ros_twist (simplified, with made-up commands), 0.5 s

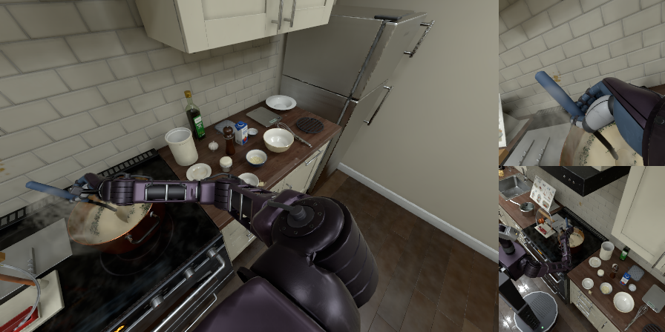R 658 41 237, 45 78 -44, 89 -44 12, 13, tips 13 24 104, 18 50 105, 5 49 105, -10 47 102, -23 47 91. Base. Camera 100 -63 651, 41 -53 -74, -79 -61 0

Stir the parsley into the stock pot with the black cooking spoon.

twist: {linear: {x: 0.001, y: -0.003, z: -0.002}, angular: {x: 0.00, y: 0.00, z: 0.00}}
gripper: {position: 0.000}
thumb: {thumb_x: 0.000, thumb_y: 0.000, thumb_z: 0.000}
index: {index_x: 0.000, index_y: 0.000, index_z: 0.000}
middle: {middle_x: 0.000, middle_y: 0.000, middle_z: 0.000}
ring: {ring_x: 0.000, ring_y: 0.000, ring_z: 0.000}
little: {little_x: 0.000, little_y: 0.000, little_z: 0.000}
cmd_vel: {linear: {x: 0.000, y: 0.000}, angular: {z: 0.000}}
